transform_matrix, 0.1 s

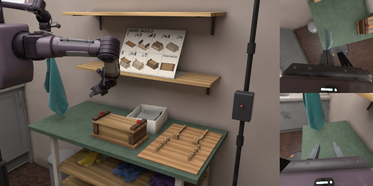R 501 -170 1102, 25 78 -57, 97 -22 11, 43. L 487 161 1339, 8 2 -100, -39 -92 -5, 3. Base. Camera -702 -1145 1588, 84 46 -30, 48 -88 0
right matrix: 0.042 0.968 0.246 0.501 0.584 -0.224 0.780 -0.170 0.811 0.111 -0.575 1.102; gripper: 0.043
left matrix: 0.917 -0.389 0.083 0.487 -0.392 -0.920 0.023 0.161 0.067 -0.054 -0.996 1.339; gripper: 0.003
base: 0.000 0.000 0.000

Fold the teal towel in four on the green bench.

left matrix: 0.967 -0.240 0.083 0.486 -0.242 -0.970 0.013 0.161 0.077 -0.033 -0.996 1.341; gripper: 0.000
